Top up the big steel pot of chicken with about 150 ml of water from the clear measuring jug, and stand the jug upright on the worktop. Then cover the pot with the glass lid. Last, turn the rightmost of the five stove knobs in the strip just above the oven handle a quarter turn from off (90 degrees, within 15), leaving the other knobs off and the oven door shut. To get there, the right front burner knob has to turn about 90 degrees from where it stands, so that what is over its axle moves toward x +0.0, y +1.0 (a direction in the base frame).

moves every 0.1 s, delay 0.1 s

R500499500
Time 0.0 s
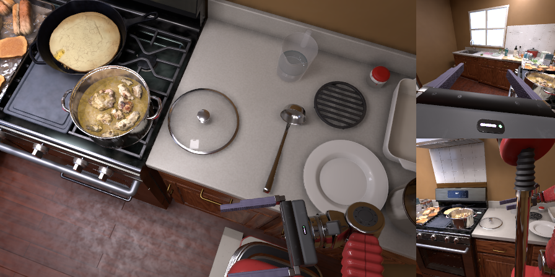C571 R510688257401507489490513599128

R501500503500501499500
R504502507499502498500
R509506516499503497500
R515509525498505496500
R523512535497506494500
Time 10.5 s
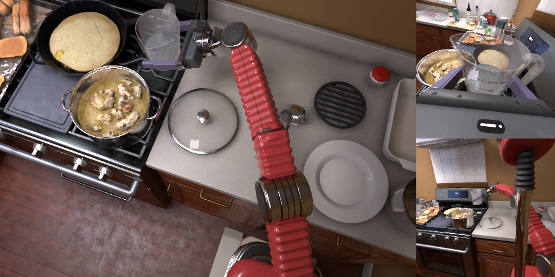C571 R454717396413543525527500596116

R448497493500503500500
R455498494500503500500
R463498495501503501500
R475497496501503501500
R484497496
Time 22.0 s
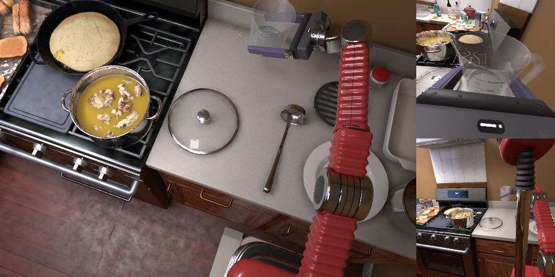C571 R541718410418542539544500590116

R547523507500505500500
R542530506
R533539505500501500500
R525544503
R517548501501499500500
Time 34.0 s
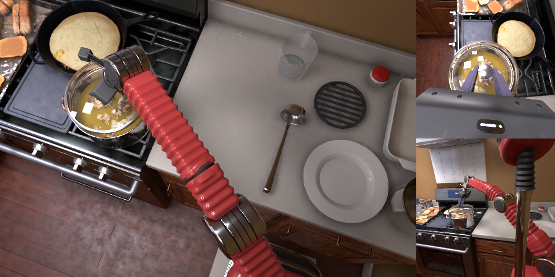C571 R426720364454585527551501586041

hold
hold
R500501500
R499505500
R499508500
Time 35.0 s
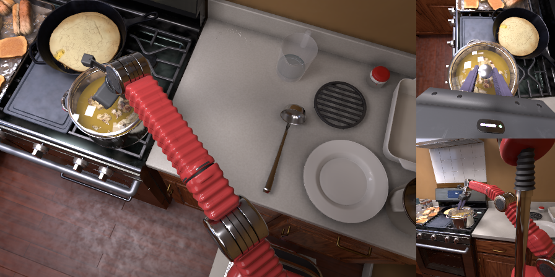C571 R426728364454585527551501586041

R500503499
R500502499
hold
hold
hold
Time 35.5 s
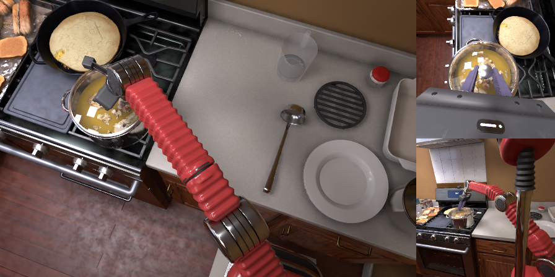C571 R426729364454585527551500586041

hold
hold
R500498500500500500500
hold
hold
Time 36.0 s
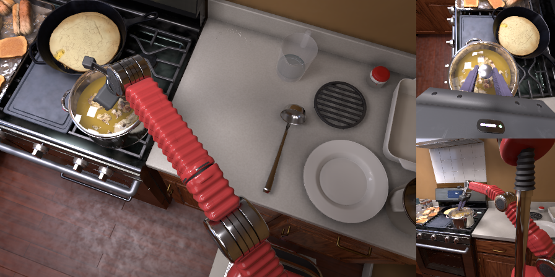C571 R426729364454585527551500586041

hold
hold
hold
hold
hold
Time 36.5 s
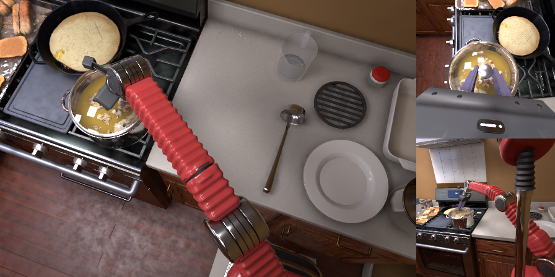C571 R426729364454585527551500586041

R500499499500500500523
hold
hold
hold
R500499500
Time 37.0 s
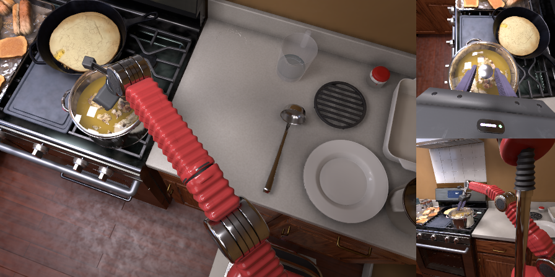C571 R426729364454585527551500586063

hold
hold
hold
R502497498501499500500
R504493495503497501500
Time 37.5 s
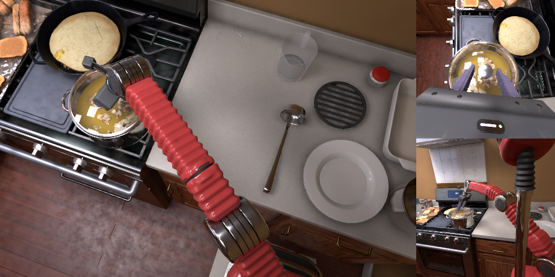C571 R426729364454584527550500586064

R507483489506495503500
R509475481508493503500
R506476469510490504500
R499484458510488504500
R495490451512488504500
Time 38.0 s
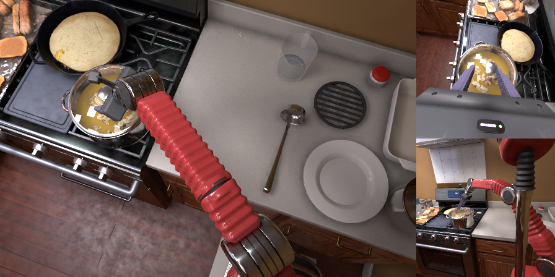C571 R428720354446578532539490591064

R492493448513488504506
R491495448515489504500
R491499448515490504500
R491503448516491503500
R492510449517493502500
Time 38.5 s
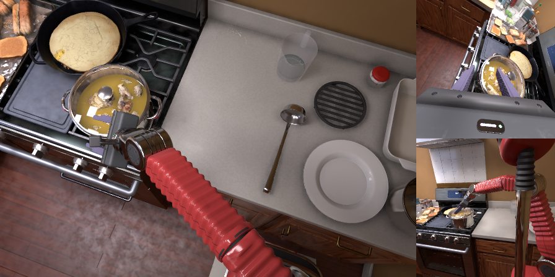C571 R424718328434564539523468592067

R493519452518494501500
R494527457518495499500
R495534467517498496500
R497538475517500494500
R499540484516501492500
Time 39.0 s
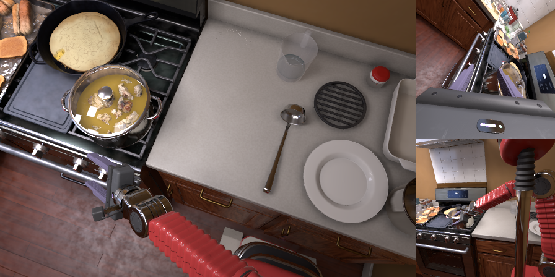C571 R421732306431551552515440578070

R500539490516502491500
R501538495516503490500
R502536498516503489500
R503534501515504489500
R503532502515504488500
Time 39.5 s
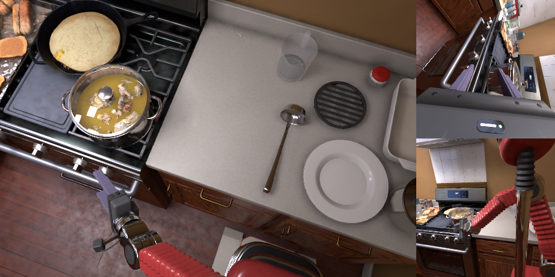C571 R421752303442544569505418557070

R503530502515504488500
R502529502515503488500
R502528502514503487500
R502527502514504487500
R502525501514504487500
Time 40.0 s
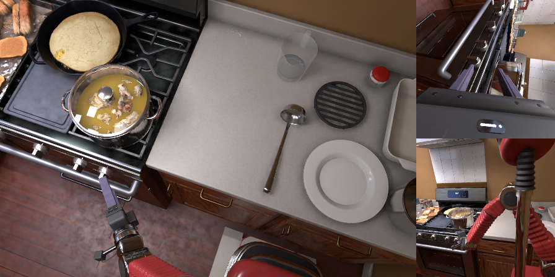C571 R423768304456535583488407534070

R502524501514503487500
R503521501512503489500
R502517500510503491500
R501512500507502493500
R501507500505501495500
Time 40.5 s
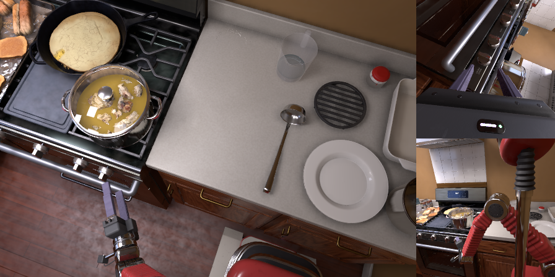C571 R424780304468524592469406514070

hold
R500500500
hold
hold
hold
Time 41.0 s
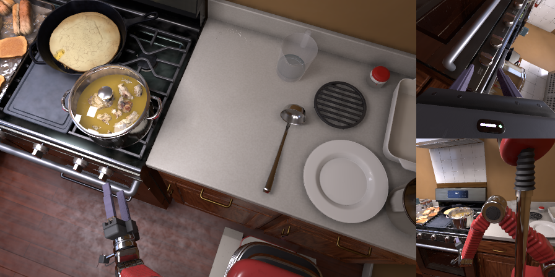C571 R424781304469522592468406512070

R498500503
R495502507
R491504513
R487506518
R485507522
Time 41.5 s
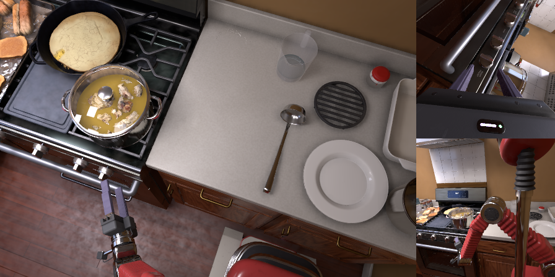C571 R420783309469523592468406512070

R484508522501500500500
R486506518
R489505514
R492503509
R494501507
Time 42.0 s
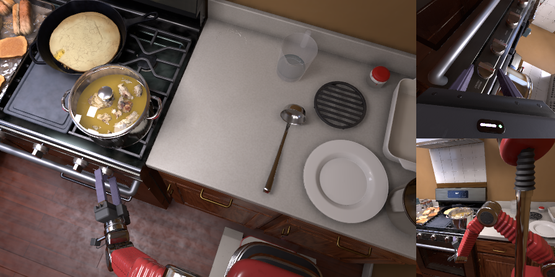C571 R414786318469522593467406511070

hold
hold
hold
R500499500500500500460
R500499500500500500460
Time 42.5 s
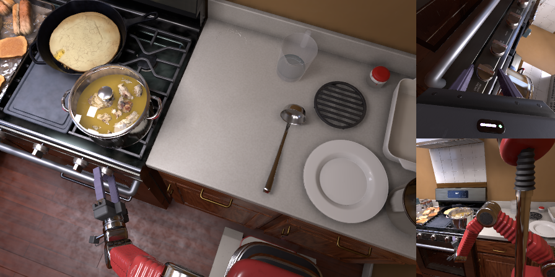C571 R413786319469522592468406511070

R500499500500500500460
hold
R500499500500500500460
R500499500500500500460
R500499500500500500490
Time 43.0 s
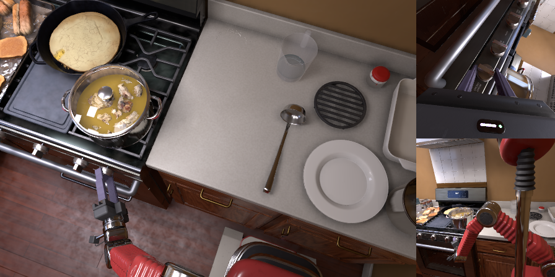C571 R413787319469522592468406511050

R500499500500500500490
R500499500500500500490
hold
hold
hold
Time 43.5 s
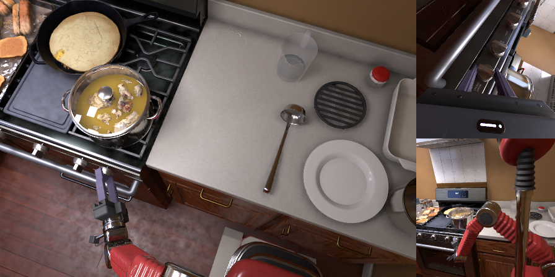C571 R413787319469522592468406511050

hold
R500499500499500498500
R500500500498500495500
R501500500496500490500
R501500500495500486500
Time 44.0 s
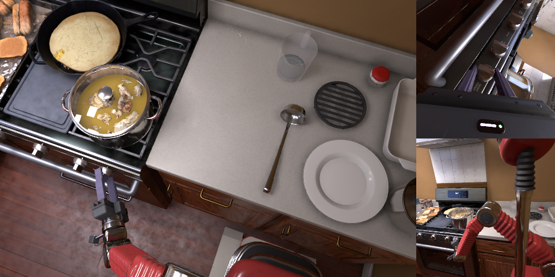C571 R413787319470525592463408513050

R501500500494500484500
R501500500494500483500
R501500500494500483500
R501499501493500483500
R501499501493501482500
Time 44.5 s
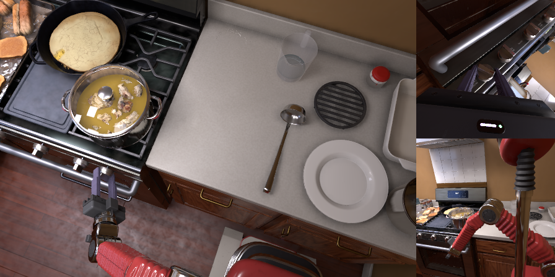C571 R413787319481544588435428522050

R501499501494501482500
R501499501494501483500
R501499501494501483500
R501499501494501483500
R501499501494501482500
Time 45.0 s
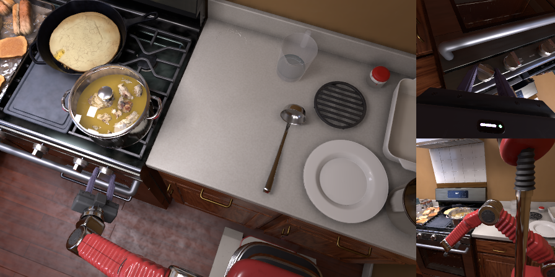C571 R413787319496557582417453528050

R501498501494501482500
R501498501494501482500
R501498501494501483500
R501498501495501483500
R500498501495501482500
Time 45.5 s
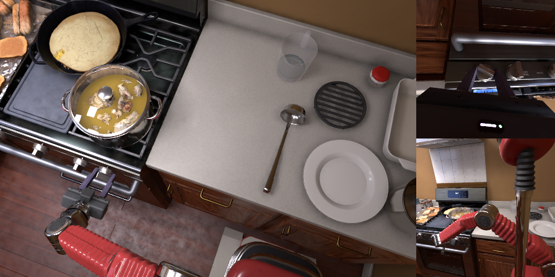C571 R414788318518565574406489532050

R500498501495501482500
R500498501495501482500
R500498501495501483500
R500498501495501483500
R499498501496501485500
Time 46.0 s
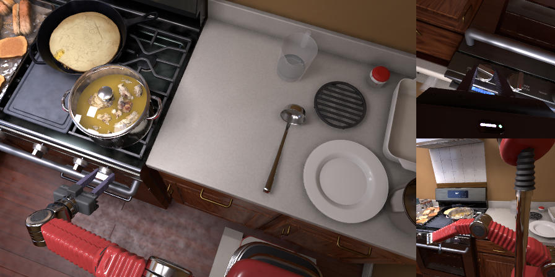C571 R414788318539563567408523531050

R499498501497501489500
R499498501499500493500
hold
hold
R500499500500500500500
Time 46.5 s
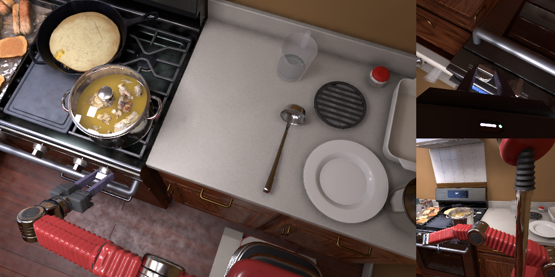C571 R415787318546561564411536530050

hold
hold
hold
R500499500500500500521
hold
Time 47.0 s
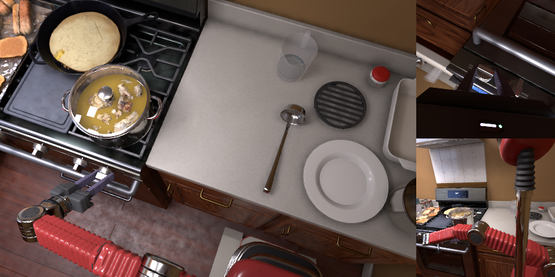C571 R415787318546561564412536530050

hold
hold
hold
hold
hold
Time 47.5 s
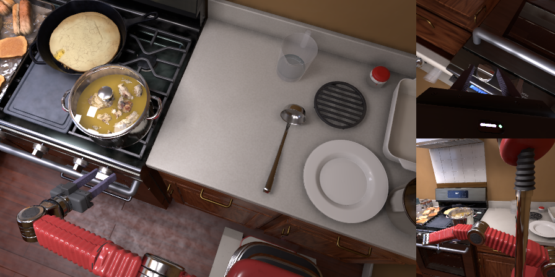C571 R415788318546561564412536530071

hold
hold
R498498497501500500500
R495496494
R492494486501500500500
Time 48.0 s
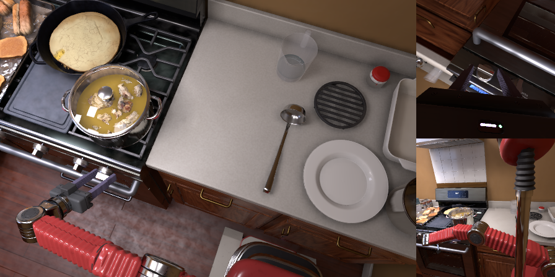C571 R414787317546561565411535530071

R489492478
R487491472
R487492471
R490493478
R493495485
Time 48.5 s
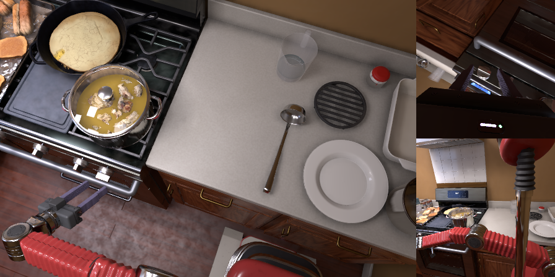C571 R408784304546560565411535530071

R497497493
hold
hold
hold
hold
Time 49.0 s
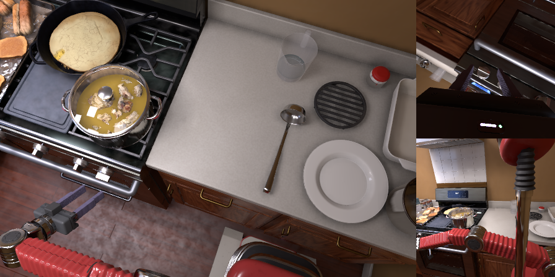C571 R407783303546560565412535531071

hold
hold
hold
hold
hold
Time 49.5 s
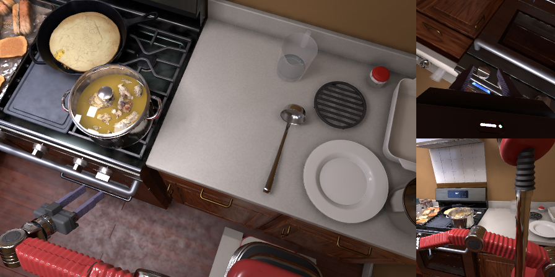C571 R407783303546560565412535531071

hold
hold
hold
hold
hold
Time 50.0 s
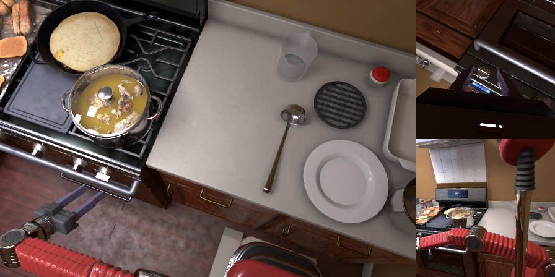C571 R407783303546560565412535531071

hold
hold
hold
hold
hold
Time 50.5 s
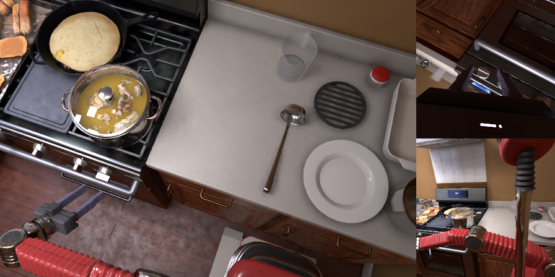C571 R407783303546560565412535531071

done
